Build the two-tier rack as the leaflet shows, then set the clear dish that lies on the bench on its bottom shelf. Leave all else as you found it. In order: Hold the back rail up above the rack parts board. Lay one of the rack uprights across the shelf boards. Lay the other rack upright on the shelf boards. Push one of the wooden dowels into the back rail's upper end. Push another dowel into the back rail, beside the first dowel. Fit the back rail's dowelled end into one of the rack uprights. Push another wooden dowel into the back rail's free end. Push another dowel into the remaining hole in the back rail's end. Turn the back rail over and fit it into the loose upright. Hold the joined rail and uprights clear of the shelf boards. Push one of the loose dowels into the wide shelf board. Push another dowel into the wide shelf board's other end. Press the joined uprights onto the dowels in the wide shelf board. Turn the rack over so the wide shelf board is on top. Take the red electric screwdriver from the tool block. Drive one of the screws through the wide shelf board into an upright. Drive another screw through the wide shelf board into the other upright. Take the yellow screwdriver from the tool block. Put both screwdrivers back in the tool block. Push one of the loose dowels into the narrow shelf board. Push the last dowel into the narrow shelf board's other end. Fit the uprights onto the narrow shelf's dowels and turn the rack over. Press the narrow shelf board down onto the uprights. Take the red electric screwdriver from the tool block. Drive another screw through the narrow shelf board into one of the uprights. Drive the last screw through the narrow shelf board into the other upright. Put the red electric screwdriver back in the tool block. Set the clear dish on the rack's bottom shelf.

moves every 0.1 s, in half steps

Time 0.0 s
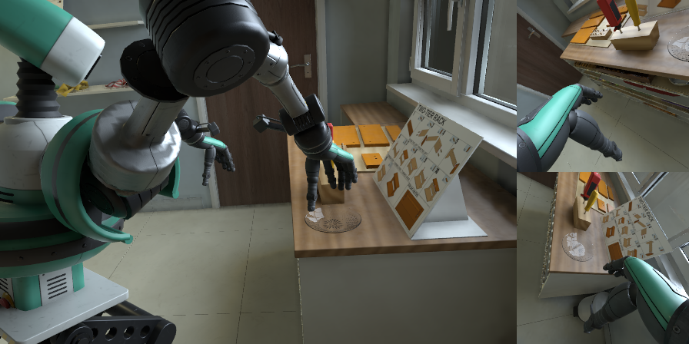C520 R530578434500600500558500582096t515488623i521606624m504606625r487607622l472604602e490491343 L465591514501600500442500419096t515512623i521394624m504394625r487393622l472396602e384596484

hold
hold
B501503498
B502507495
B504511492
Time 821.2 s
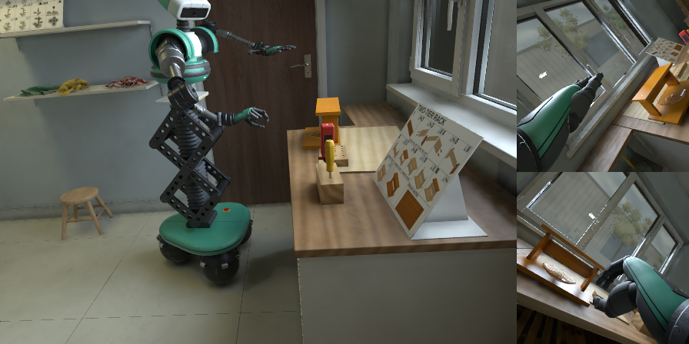C520 R501599690580559487558419490022t515529624i523565625m507565625r490540566l479539559e424551627 L535545806547578458447563557029t555396574i527356597m504347602r482355597l460377585e429490865

hold
R500500500
done
